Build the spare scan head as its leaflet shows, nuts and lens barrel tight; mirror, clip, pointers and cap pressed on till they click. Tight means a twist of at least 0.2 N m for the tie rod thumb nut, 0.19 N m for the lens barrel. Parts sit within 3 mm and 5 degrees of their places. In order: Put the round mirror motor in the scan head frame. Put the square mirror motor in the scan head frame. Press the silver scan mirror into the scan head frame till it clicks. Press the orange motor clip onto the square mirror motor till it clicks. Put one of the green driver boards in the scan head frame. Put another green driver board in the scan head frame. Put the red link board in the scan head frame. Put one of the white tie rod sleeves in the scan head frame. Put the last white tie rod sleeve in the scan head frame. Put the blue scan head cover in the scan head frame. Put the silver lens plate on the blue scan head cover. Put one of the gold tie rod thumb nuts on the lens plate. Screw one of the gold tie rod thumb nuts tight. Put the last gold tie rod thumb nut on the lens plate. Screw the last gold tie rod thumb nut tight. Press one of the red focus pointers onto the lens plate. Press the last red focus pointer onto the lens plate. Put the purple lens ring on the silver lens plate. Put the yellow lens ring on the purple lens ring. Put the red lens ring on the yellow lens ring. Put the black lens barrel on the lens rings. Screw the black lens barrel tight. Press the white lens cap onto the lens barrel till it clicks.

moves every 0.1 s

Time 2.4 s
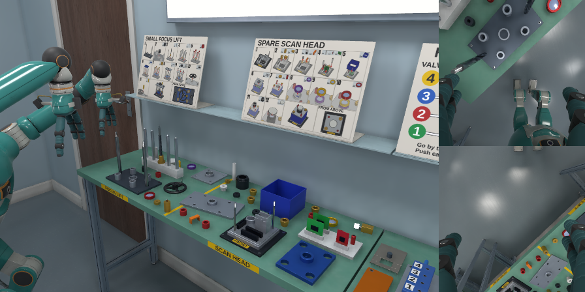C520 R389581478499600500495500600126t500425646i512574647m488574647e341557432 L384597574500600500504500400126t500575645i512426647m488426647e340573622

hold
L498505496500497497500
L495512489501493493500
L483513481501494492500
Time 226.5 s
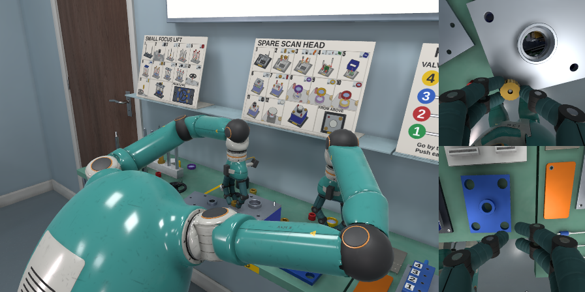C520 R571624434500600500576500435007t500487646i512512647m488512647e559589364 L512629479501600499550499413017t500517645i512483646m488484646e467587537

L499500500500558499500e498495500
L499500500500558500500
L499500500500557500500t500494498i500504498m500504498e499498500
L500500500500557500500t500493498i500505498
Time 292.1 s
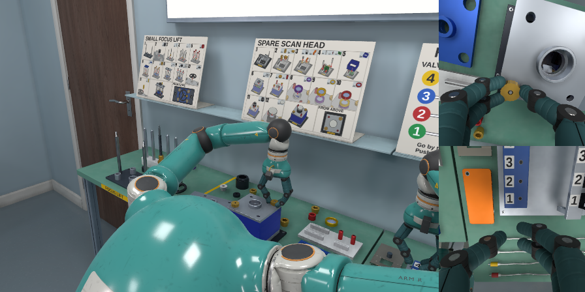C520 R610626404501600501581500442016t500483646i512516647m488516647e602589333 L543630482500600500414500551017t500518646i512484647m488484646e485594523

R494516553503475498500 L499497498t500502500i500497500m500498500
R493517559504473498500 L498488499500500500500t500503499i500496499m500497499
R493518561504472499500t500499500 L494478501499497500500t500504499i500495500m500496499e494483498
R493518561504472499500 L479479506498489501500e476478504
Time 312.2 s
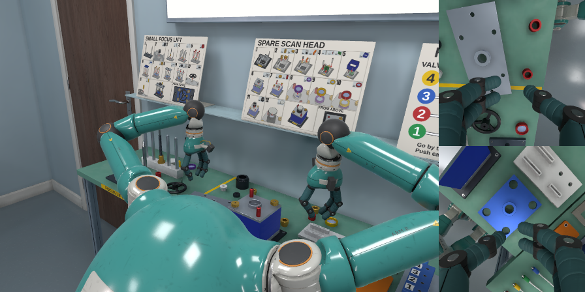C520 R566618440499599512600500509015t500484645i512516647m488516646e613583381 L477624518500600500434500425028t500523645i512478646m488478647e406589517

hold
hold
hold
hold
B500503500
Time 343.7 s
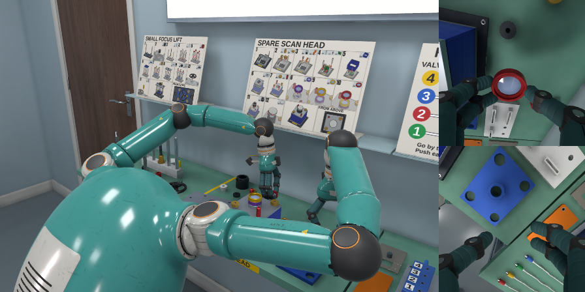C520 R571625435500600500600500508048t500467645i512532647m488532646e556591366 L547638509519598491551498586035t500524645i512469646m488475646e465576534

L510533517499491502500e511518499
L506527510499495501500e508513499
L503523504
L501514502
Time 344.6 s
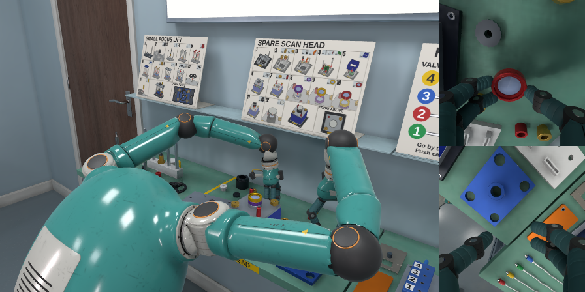C520 R571625435500600500600500508048t500467645i512532647m488532646e556591366 L550652514517598491543500590035t500524645i512469646m488475646e468584534

L500504500
L500506500
L500506500
L500505500
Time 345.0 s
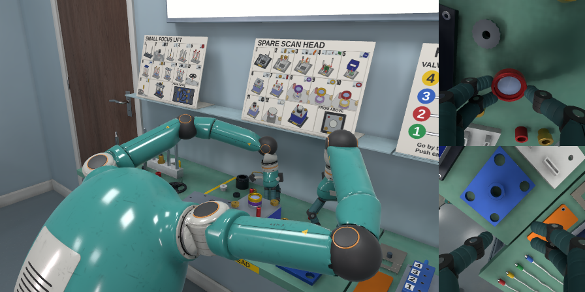C520 R571625435500600500600500508048t500467645i512532647m488532646e556591366 L551655514517598491543500590035t500524645i512469646m488475646e469585534

L500505500
L500505500
L500504500
L500504500
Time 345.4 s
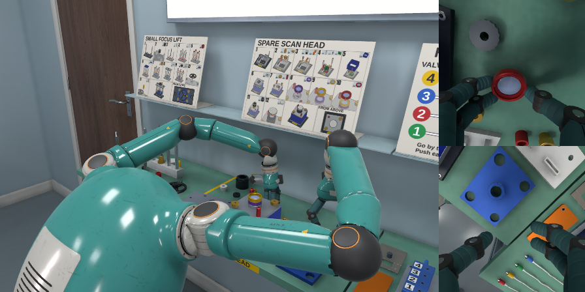C520 R571625435500600500600500508048t500467645i512532647m488532646e556591366 L550657514517598491543500590035t500524645i512469646m488475646e469586534

L500504500
L500505500
L500505500
L499505500
L500500500
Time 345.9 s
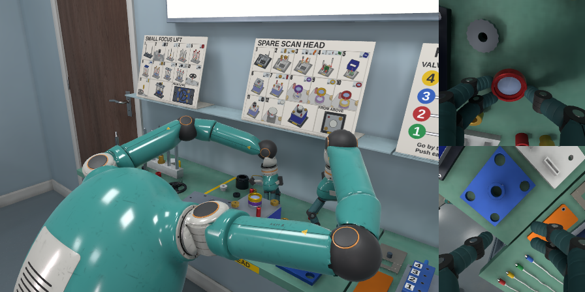C520 R571625435500600500600500508048t500467645i512532647m488532646e556591367 L551658514518598491543500590035t500524645i512469646m488475646e469586535

hold
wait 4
Lt500495499i500504499m500506499
Lt500501500i500501500m500501500
Lt500501500i500498500m500498500
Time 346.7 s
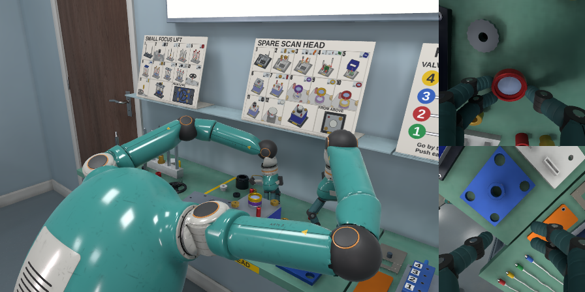C520 R571625435500600500600500508048t500467645i512532647m488532646e556591366 L551658514517598491543500590036t500525645i512469646m488475646e469586534

Lt500502500i500497500m500497500
Lt500503500i500496500m500496500
Lt500509500i500494500m500493500
Li500493500
Li500494501
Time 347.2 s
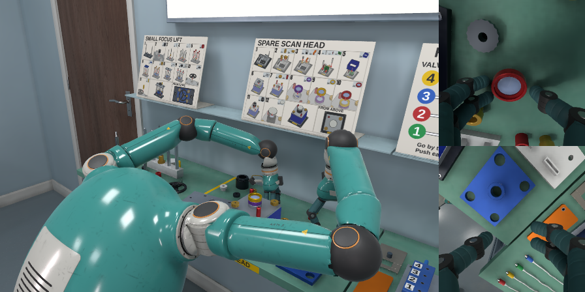C520 R571625435500600500600500508048t500467645i512532647m488532646e556591367 L551658514517598491543500590050t500533645i512463646m488468647e469586534

Li500495501
hold
hold
hold
L499501500502500503500
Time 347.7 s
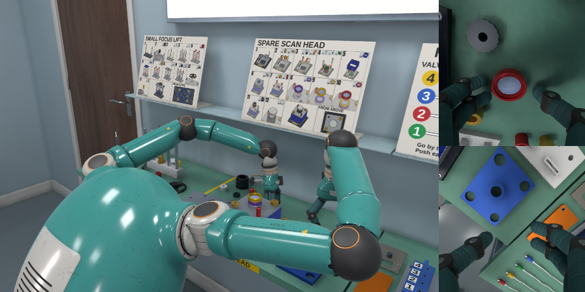C520 R571625435500600500600500508048t500467645i512532647m488532646e556591367 L550658514517598491543501590055t500535645i512460647m488466646e469586534

L499501499504500507500i500498500
L499501499505500510500
L499500499506500512500i500499500
L499499499505500509500
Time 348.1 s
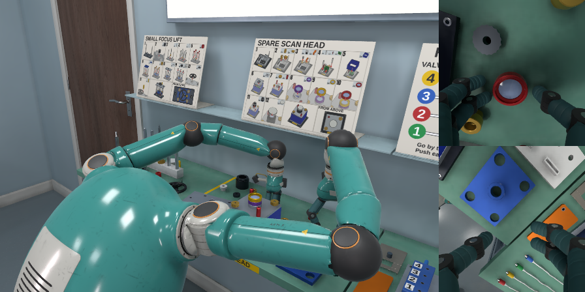C520 R571625435500600500600500508048t500467645i512532647m488532646e556591367 L550658514503600498543500590055t500535645i512459647m488466646e475589526

L499499499503500504500i500503500
Li500505500
Li500507500
hold
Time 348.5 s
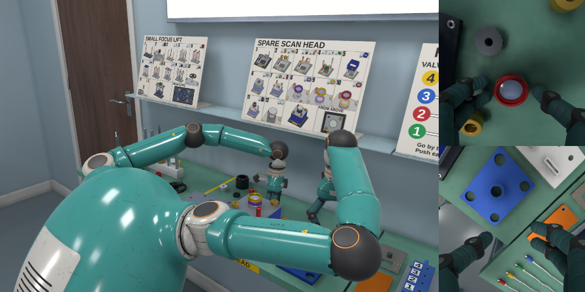C520 R571625435500600500600500509048t500467645i512532647m488532646e556591367 L549658514500600500543500590053t500535645i512464647m488466646e476589524

Lt500495500i500505500m500505500
Li500505500
Li500505500m500505500
Lt500495500i500505500m500505500
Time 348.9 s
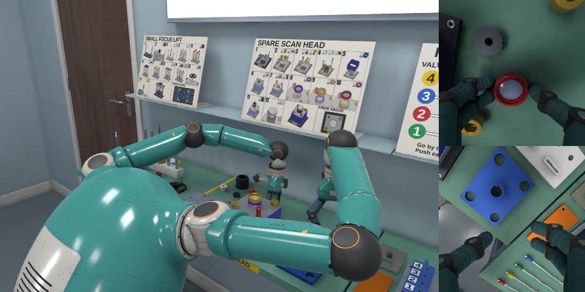C520 R571625435500600500600500508048t500467645i512532647m488532646e556591367 L549658514500600501543500590043t500530645i512469647m488471647e476589524

Lt500495500i500506500m500505500
Lt500495500i500506500m500505500
Lt500501500i500506500m500499500
Lt500495499i500503499m500504499
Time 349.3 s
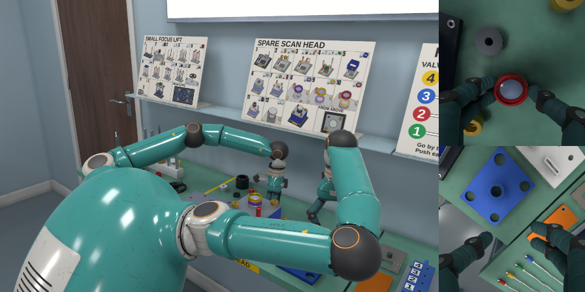C520 R571625435500600500600500508048t500467645i512532647m488532646e556591366 L549658514500600501543500590039t500529646i512473647m488473647e476589524

Lt500490497i500506498m500507498
Lt500489497
Li500506498
Li500507498m500508498
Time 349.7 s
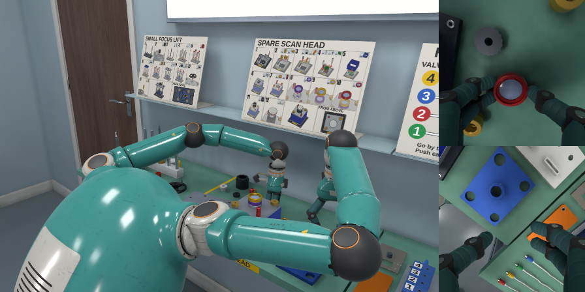C520 R571625435500600500600500508048t500467645i512532647m488532646e556591366 L549658514500600501543500590037t500527645i512473647m488474646e476589524

hold
Lt500490497i500508498
hold
L500496499500501500500t500489497
L500490498499503500500m500508498
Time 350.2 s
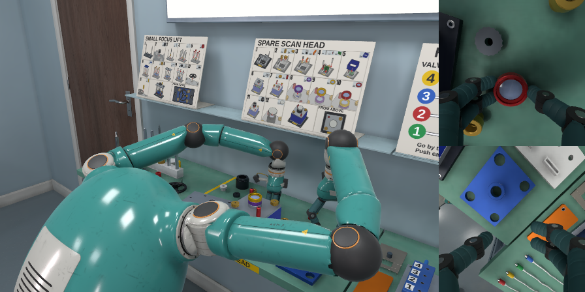C520 R571625435500600500600500508048t500467645i512532647m488532646e556591366 L549658514500600500543500590037t500527645i512473646m488474646e476589524

L499481496499507499500
L498473492499512497500i500509498m500509498
L496465488498518496500t500488497
L495458485496523495500
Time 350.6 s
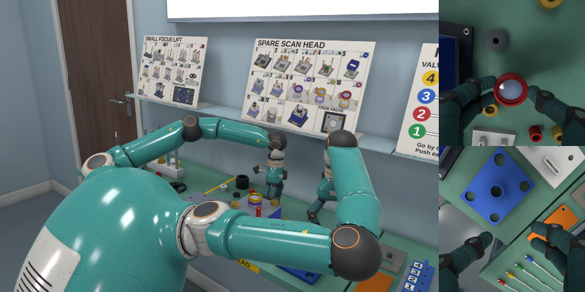C520 R571625435500600500600500508048t500467645i512532647m488532646e556591367 L548647510504600498558499581036t500527645i512473646m488474646e473583525

L495453483495525495500
L496451483495526496500
L495453485494527496500t500487496i500510497m500510497
L494456489492526495500
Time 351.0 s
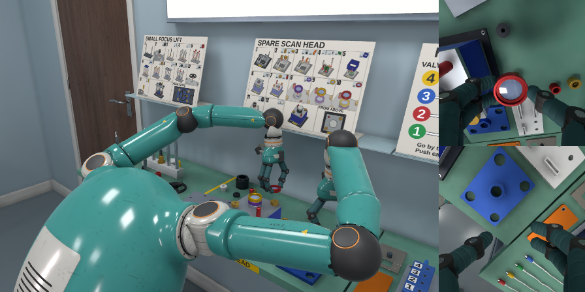C520 R571625435500600500600500508048t500467645i512532647m488532646e556591367 L546626503508599488585499553036t500527645i512473646m488474646e469575526

L489465488495525497500
L481479480501525500500i500510498m500510498
L476489471507525502500
L474493467510525502500e495482488
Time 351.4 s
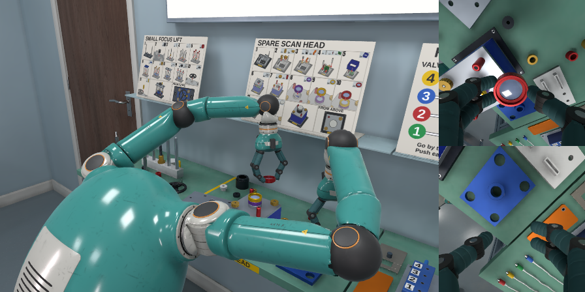C520 R571625435500600500600500508048t500467645i512532647m488532646e556591367 L539615495505599486598498518036t500527645i512474646m488474646e467571526

L475495467511524501500
L477497470510521500500
L482503477507516500500e500498497
L489512486504510500500e504507503
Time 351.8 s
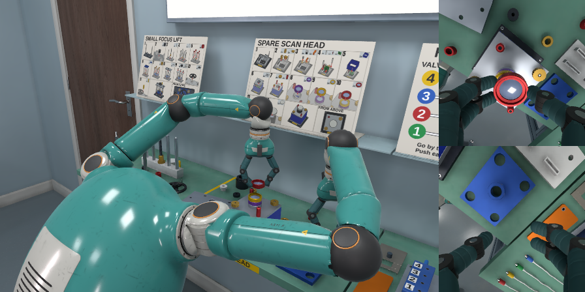C520 R571625435500600500600500508048t500467645i512532647m488532646e556591367 L530614483503600498599497489036t500527645i512474647m488474646e465565522

L495514493502505500500
L498507497500502500500
hold
hold
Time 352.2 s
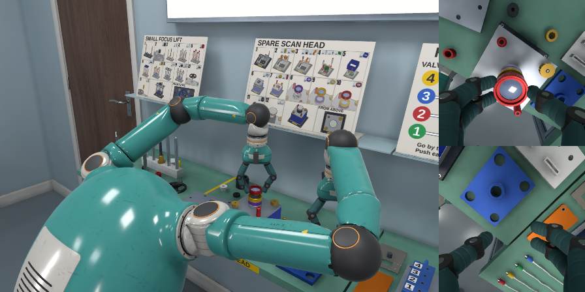C520 R571625435500600500600500509048t500467645i512532647m488532646e556591367 L528618481503600501598497482036t500527645i512474647m488474646e466567523

hold
L500501500
L500503500498500500500
L500505500497500500500
L500505501497500500500
